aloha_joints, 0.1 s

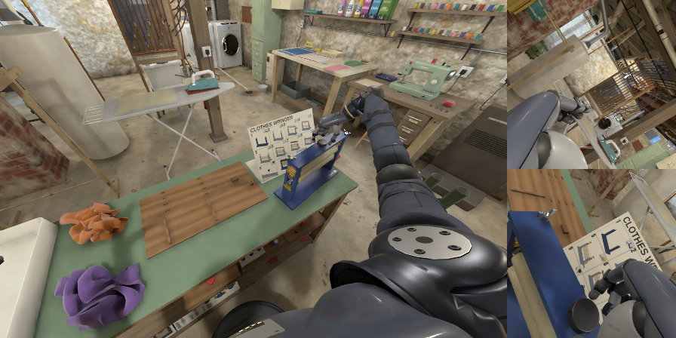R joints 43 55 0 58 76 -98 -67, 528 -557 276, 0 0 -100, 67 74 0, 31, tips 15 15 124, 15 79 126, 6 43 74, -10 40 66, -21 40 59. L joints -22 14 42 138 81 -37 56, 415 341 420, 67 -72 17, -73 -68 -3, 96, tips 15 12 123, 21 -106 124, 4 -106 125, -13 -107 122, -28 -104 102. Torso joints 779. Base. Head -26 46. Camera 123 -34 712, 63 -30 -72, -43 -90 0
[-0.380, 0.244, 0.735, 2.417, 1.409, -0.648, 0.978, 1.00, 0.015, 0.012, 0.123, 0.021, -0.106, 0.124, 0.004, -0.106, 0.125, -0.013, -0.107, 0.122, -0.028, -0.104, 0.102, 0.751, 0.959, 0.006, 1.009, 1.322, -1.719, -1.164, 0.32, 0.015, 0.015, 0.124, 0.015, 0.079, 0.126, 0.006, 0.043, 0.074, -0.010, 0.040, 0.066, -0.021, 0.040, 0.059, 0.779, 0.000, 0.000, 0.000, -0.449, 0.798]

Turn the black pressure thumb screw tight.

[-0.381, 0.244, 0.736, 2.415, 1.413, -0.648, 0.976, 1.00, 0.015, 0.012, 0.123, 0.021, -0.106, 0.124, 0.004, -0.106, 0.125, -0.013, -0.107, 0.122, -0.028, -0.104, 0.102, 0.737, 0.960, 0.013, 1.030, 1.326, -1.720, -1.150, 0.21, 0.015, 0.025, 0.125, 0.015, 0.069, 0.126, 0.006, 0.044, 0.074, -0.010, 0.040, 0.066, -0.021, 0.040, 0.059, 0.779, 0.000, 0.000, 0.000, -0.449, 0.798]
